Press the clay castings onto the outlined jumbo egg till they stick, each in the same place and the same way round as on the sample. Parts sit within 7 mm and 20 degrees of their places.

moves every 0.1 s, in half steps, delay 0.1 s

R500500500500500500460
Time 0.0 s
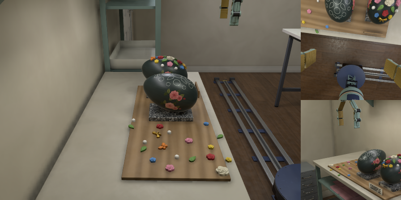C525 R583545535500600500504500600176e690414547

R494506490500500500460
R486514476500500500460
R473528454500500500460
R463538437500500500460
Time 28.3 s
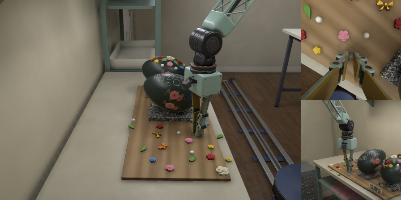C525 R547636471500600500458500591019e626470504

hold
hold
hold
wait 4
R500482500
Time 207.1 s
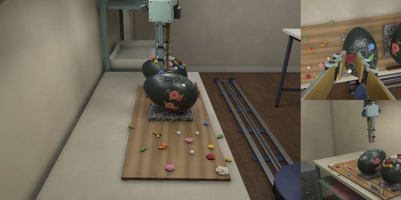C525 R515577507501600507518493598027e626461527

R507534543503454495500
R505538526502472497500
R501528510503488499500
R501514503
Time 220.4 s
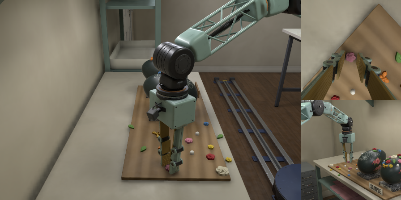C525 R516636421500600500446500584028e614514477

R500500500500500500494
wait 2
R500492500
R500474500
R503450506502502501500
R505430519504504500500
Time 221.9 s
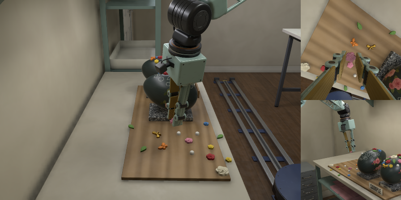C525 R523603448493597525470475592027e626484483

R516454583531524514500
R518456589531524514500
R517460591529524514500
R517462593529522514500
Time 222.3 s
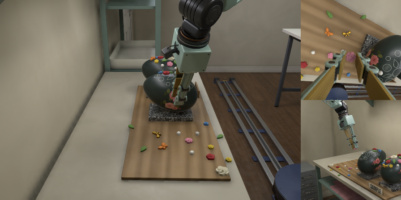C525 R526594466490589544489455589027e631475485

R514468596526520515500
R512478595522516513500
R510492587517512510500
R504506572514510508500
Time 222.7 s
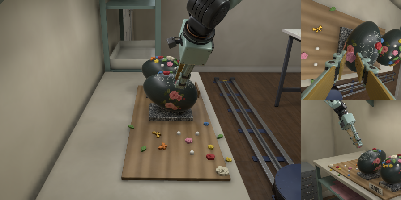C525 R530588486487580559506442581027e633469490

R499516553
R497522533506504501500
R499516518
hold
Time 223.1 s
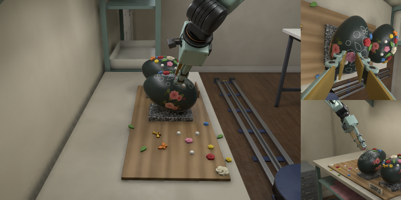C525 R530591496488577563511438578027e632470492

hold
hold
R498506503
R497512510
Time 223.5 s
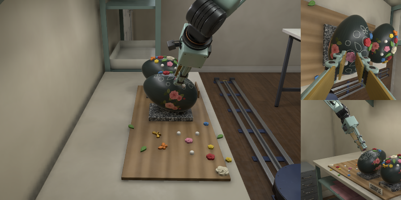C525 R530591497487576563511438577027e631470492

R496514511
R498510508
R500506504
R500504504
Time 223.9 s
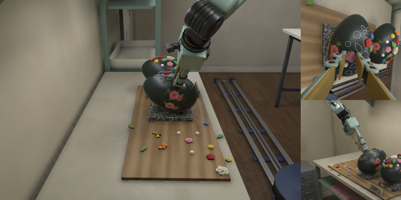C525 R529594498488576563511438577027e630471493

R498502503
R498502503
hold
hold
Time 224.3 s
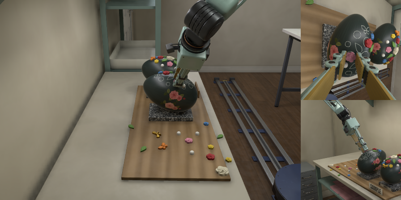C525 R529594499488576563511438577027e630471493

hold
R500500500
R501498498500500500510
R501498498500500500505
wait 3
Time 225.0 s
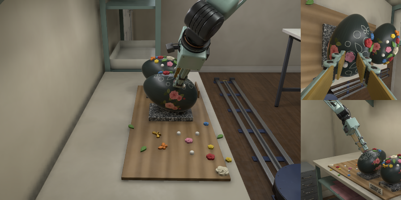C525 R529594499488576563511438577032e630471493

hold
hold
hold
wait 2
R498498499500500500497
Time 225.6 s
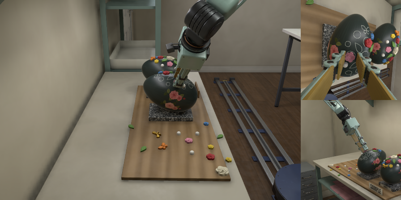C525 R529594499488576563511438577032e630471493

R497496501
R497496501
R499496502
R499498502
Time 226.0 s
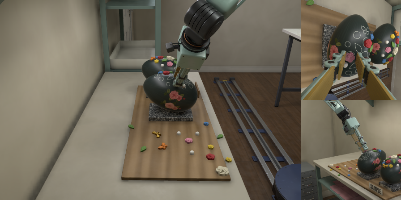C525 R529593499488576563511438577030e630471493

R497498501
hold
R500500500
hold
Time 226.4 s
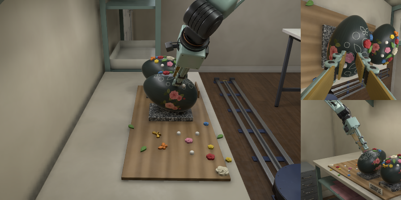C525 R528593499488576563511438577029e630471493

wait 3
R499502502
hold
R499504502
hold
hold
R500502504
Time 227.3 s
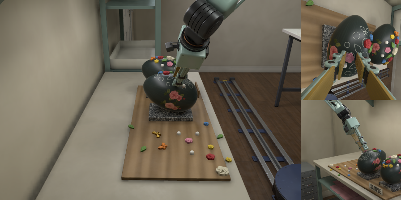C525 R529593499488576563511438577029e630471493

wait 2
R499502502
R500500500
hold
R500498500502500501505
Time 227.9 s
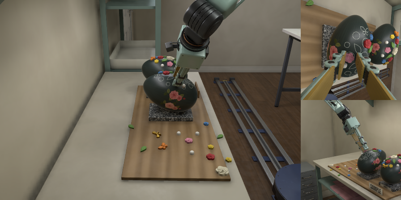C525 R529593499488577563511438578030e630471493

hold
R500500500500500500500
hold
hold
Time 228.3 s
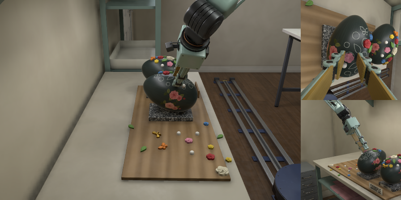C525 R529593499487576563511438577035e630471493

hold
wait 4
R503486488
R503474474500500500494
R498470452496496495500
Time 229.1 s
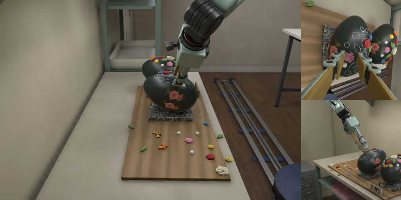C525 R529590496487576563511438577035e631470492

R484482435492490491500
R466504427487486486500
R454524424482482483500
R449540433479478481500
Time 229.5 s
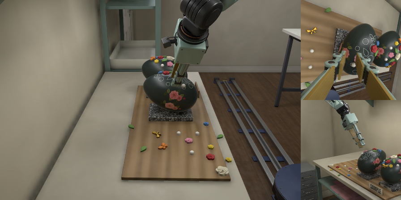C525 R523590481490583555497444583029e628477488

R454540441478476482500
R455540446477474484500
R456540449476474486500
R458540453475474488500
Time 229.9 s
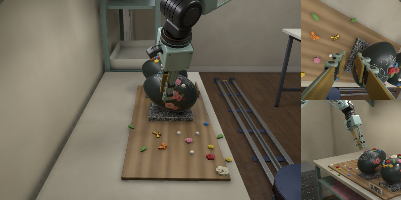C525 R513598469494591540475459588029e620490487

R460540454474472489500
R459544455474472489500
R457546454474472489500
R455552453473474491500
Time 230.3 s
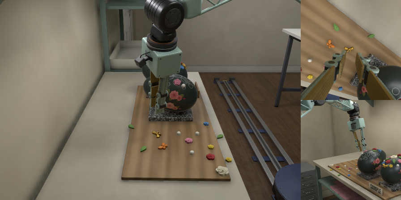C525 R505606459497597523455478586029e612502489

R454556452475474492500
R454564452475474495500
R457572454477476496500
R469566466480482498500
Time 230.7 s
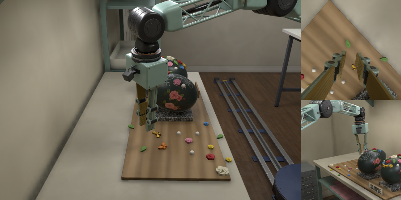C525 R496619449500600507439494579029e603524490

R476560477485488498500
R487546490490492501500
R492534498
R500514500
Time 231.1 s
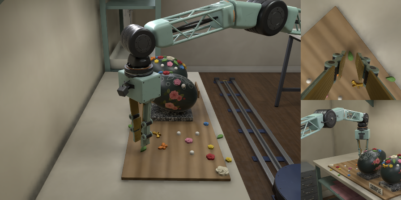C525 R493629446500600500433500575029e600533491

hold
hold
hold
hold
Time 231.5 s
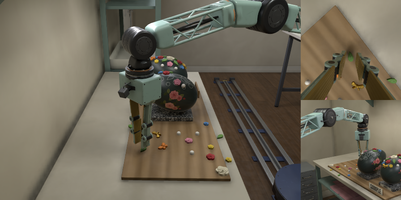C525 R493630446500600500434500575029e601532492

hold
R499512502500502500500
R499524502
R500528500
R500522500
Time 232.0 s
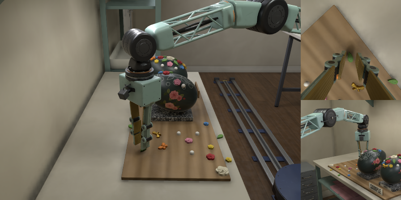C525 R493633446500600500434500575029e600533492

R500516500
R500512500
R500504500
hold
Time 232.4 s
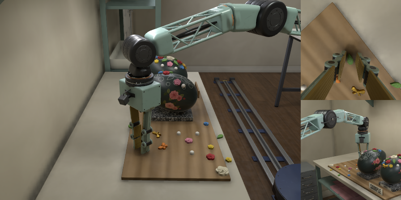C525 R493636446500600500434500575029e600534492

R500500500500500500485
R500500500
hold
hold
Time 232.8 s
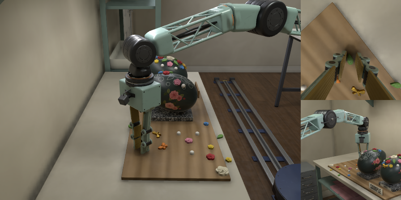C525 R493636446500600500434500575018e600535492

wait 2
R500498500500500500494
R500484500
R502464501
R506438510503504499500
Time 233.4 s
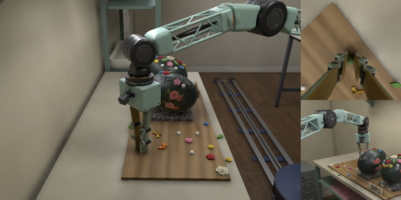C525 R493634446500600500434500575017e601532492

R513424521506508501500
R522416541512512500500
R531418555516516500500
R534426564519520499500
